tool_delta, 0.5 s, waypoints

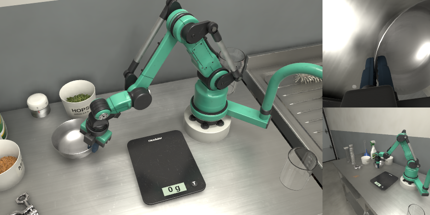R -192 699 577, -26 96 15, -83 -30 47, 4. Camera 1642, 0 69 72, 100 0 0

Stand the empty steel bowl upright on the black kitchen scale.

R495500448500500500496
